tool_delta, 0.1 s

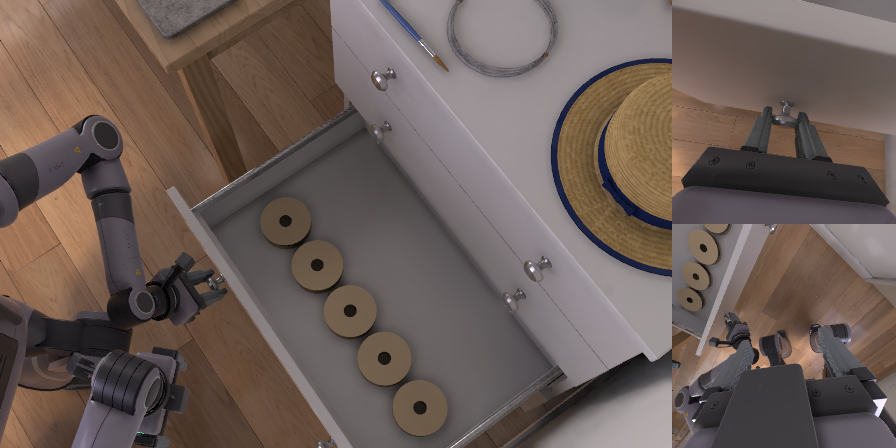R -265 1152 125, 0 100 0, -18 0 -98, 94. L -272 1498 377, 50 78 37, 58 2 -81, 34. Camera 1568, -3 95 31, 100 3 0

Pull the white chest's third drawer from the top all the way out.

R500500500 L500500500500500500531
